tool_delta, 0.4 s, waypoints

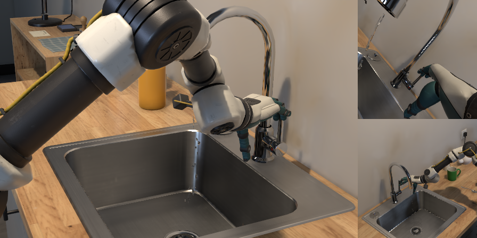R 173 432 1047, 32 85 42, 51 -53 68, 96, tips 15 -12 123, 21 106 124, 5 104 125, -13 107 122, -28 104 102. Camera 706, 0 36 93, 100 -1 0

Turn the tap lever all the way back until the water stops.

R495509504500500501500t500500500i500500500m497507499r500500500
